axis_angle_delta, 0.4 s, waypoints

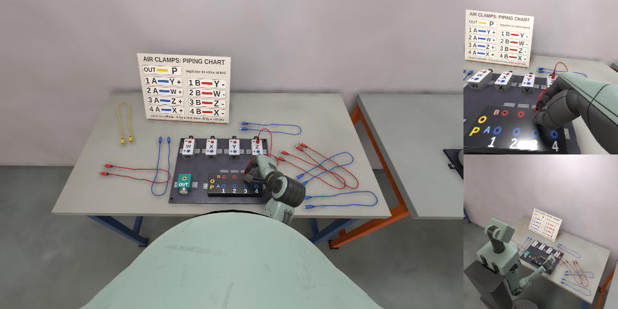R 486 -60 76, 14 47 -87, 96 -27 1, 0, tips 20 42 149, 22 70 151, 8 54 76, -13 52 67. Base. Head 0 56. Camera 101 0 782, 56 0 -83, 0 -100 0

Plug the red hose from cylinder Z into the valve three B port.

position: 0.0 0.2 0.0; rotation: -0.53 0.83 -0.17 0.1; gripper: 0.3; thumb: 0.0 -0.2 0.0; index: 0.0 0.2 0.0; middle: 0.0 0.0 -0.1; ring: 0.0 0.0 0.0
base: 0.0 0.0 0.0
